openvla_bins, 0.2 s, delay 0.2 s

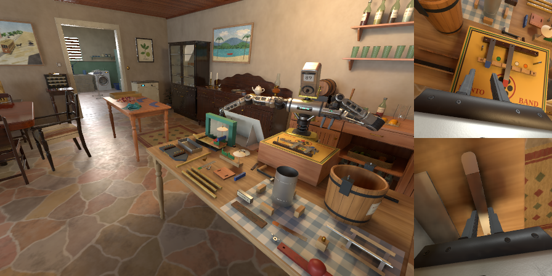R 151 -91 2046, -3 92 39, -64 -31 70, 23. L 795 -76 1281, -41 91 -2, -69 -29 66, 35. Base. Camera 729, 2 -92 -39

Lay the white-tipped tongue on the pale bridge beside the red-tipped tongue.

129 93 113 128 128 128 0 128 128 128 128 128 128 81 128 128 128
